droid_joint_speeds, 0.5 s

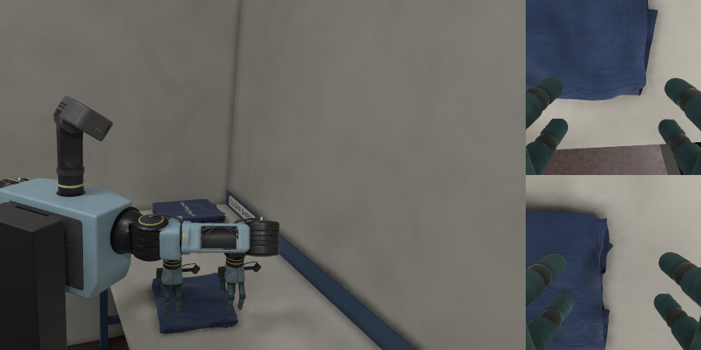R joints 96 62 -120 105 -94 63 1, 450 -292 919, 3 3 -100, -73 -68 -4, 68, tips 18 -42 131, 19 42 131, -19 42 131, -19 -41 131. L joints 62 -5 -89 82 59 -91 128, 360 -111 902, 4 4 -100, -75 -66 -6, 75, tips 19 46 131, 19 -45 131, -19 -46 131, -19 46 131. Torso joints 780. Base. Camera -802 -867 1750, 89 36 -27, 39 -92 9

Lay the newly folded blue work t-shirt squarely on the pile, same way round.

[-0.27, -0.29, -0.02, -0.40, 0.02, -0.32, -0.02, 0.39, 0.000, 0.000, 0.000, 0.000, 0.000, 0.000, 0.000, 0.000, 0.000, 0.000, 0.000, 0.000, -0.13, -0.11, -0.14, -0.23, -0.15, 0.14, -0.01, 0.33, 0.000, 0.000, 0.000, 0.000, 0.000, 0.000, 0.000, 0.000, 0.000, 0.000, 0.000, 0.000, 0.002, 0.000, 0.000, 0.000]
